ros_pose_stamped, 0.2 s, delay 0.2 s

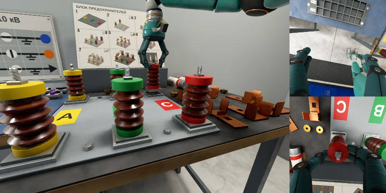R 588 -294 134, 0 -1 -100, 4 100 -1, 42, tips 0 -30 145, 12 29 146, -12 29 146. L 478 405 298, 0 0 -100, 0 -100 0, 126, tips 0 75 145, 12 -74 147, -12 -74 147. Base. Camera 180 -43 145, 85 -44 -30, -46 -89 0
right_pose: {position: {x: 0.5881, y: -0.2937, z: 0.1340}, orientation: {x: 0.019, y: 1.000, z: -0.004, w: 0.002}}
right_gripper: {position: 0.0422}
right_thumb: {thumb_x: 0.0000, thumb_y: -0.0302, thumb_z: 0.1448}
right_index: {index_x: 0.0115, index_y: 0.0293, index_z: 0.1462}
right_middle: {middle_x: -0.0115, middle_y: 0.0289, middle_z: 0.1463}
left_pose: {position: {x: 0.4780, y: 0.4054, z: 0.2984}, orientation: {x: -1.000, y: -0.001, z: 0.002, w: 0.001}}
left_gripper: {position: 0.1261}
left_thumb: {thumb_x: 0.0000, thumb_y: 0.0751, thumb_z: 0.1454}
left_index: {index_x: 0.0115, index_y: -0.0740, index_z: 0.1466}
left_middle: {middle_x: -0.0115, middle_y: -0.0740, middle_z: 0.1466}
base: {forward: 0.0000, left: 0.0000, turn_left: 0.000}

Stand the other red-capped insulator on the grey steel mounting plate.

right_pose: {position: {x: 0.5849, y: -0.2912, z: 0.1201}, orientation: {x: 0.019, y: 1.000, z: -0.002, w: 0.003}}
right_gripper: {position: 0.0275}
right_thumb: {thumb_x: 0.0000, thumb_y: 0.0010, thumb_z: 0.1324}
right_index: {index_x: 0.0115, index_y: 0.0042, index_z: 0.1382}
right_middle: {middle_x: -0.0115, middle_y: 0.0038, middle_z: 0.1383}
left_pose: {position: {x: 0.4776, y: 0.4057, z: 0.2983}, orientation: {x: -1.000, y: -0.001, z: 0.002, w: 0.001}}
base: {forward: 0.0002, left: -0.0001, turn_left: 0.000}
